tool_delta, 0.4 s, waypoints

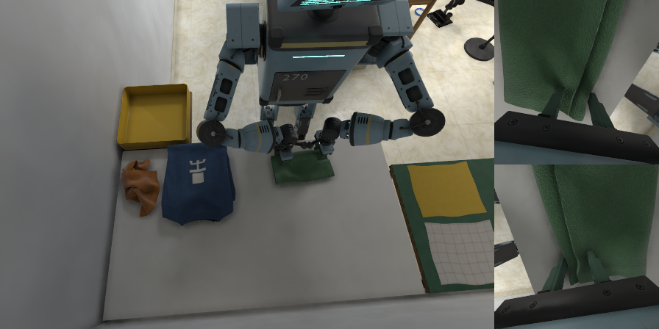R 174 1073 436, 2 100 -8, 19 -8 -98, 40. L 354 1074 466, 1 100 -8, -19 8 98, 45. Base. Camera 1114, 1 94 35, 100 -1 0

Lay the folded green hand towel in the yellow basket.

R500502502500500500490 L500498502499499501490 B500500500
